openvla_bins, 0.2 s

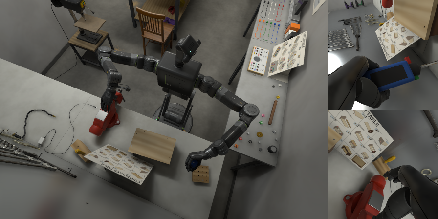R -364 -38 1165, -15 33 93, -41 83 -37, 96, tips 15 -12 123, 21 105 124, 4 106 125, -13 107 121, -28 104 102. L 154 350 992, -36 92 13, 92 38 -13, 8, tips 13 -32 123, 20 -63 124, 5 -48 123, -11 -55 121, -28 -55 109. Base. Camera 1380, -1 -41 -91

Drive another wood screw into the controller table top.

128 128 128 128 128 128 254 128 128 128 128 128 128 128 128 128 128 128 128 128 128 128 94 108 128 127 134 141 0 127 128 128 128 128 128 128 128 128 128 128 128 128 128 128 128 128 128
